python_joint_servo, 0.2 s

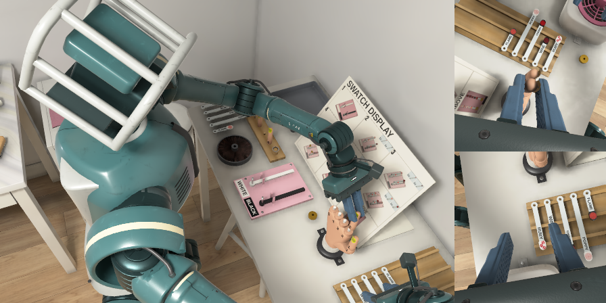R joints 86 46 -102 65 -52 74 -92, 535 -251 973, -12 52 -84, 98 22 0, 44. L joints 61 11 -59 85 -122 75 -3, 535 -72 1016, 26 -49 -83, -89 -46 -1, 15. Torso joints 468. Base. Camera 147 -567 1930, 9 62 -78, 99 -14 0
right.servo_j([1.504, 0.799, -1.787, 1.141, -0.914, 1.293, -1.610])
right.gripper.move(0.044)
left.servo_j([1.062, 0.193, -1.034, 1.480, -2.122, 1.310, -0.046])
left.gripper.move(0.015)
torso.move(0.468)
base.move(0.000, 0.000, 0.000)

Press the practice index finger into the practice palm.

left.servo_j([1.054, 0.204, -1.036, 1.500, -2.124, 1.311, -0.039])
left.gripper.move(0.000)
